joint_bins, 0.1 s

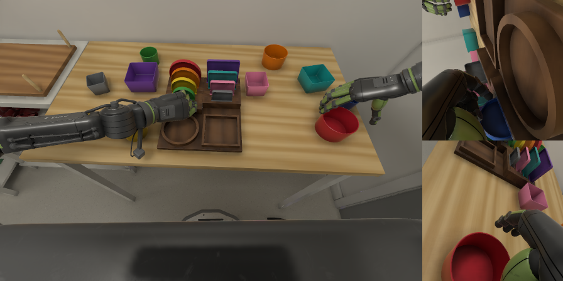R joints 79 83 -85 93 123 -69 -68, 403 -396 80, -3 2 -100, 35 94 0, 96, tips 15 -23 117, 21 111 121, 4 114 121, -12 114 118, -29 111 98. L joints 68 55 -96 124 6 -29 -1, 478 89 54, 85 -5 -53, 5 100 0, 48, tips 15 -4 124, 15 -90 125, 6 -43 74, -10 -40 66, -21 -39 60. Torso joints 407. Base. Head -1 61. Camera 88 -2 508, 49 -1 -87, -1 -100 0

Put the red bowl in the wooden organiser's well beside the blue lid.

125 126 127 127 128 132 126 255 128 132 130 128 125 130 128 127 128 128 128 128 128 128 128 128 128 128 128 128 128 128 127 128 128 128 128 128 128 128 128 128 128 128 128 128 128 128 128 128 128 128 128 128
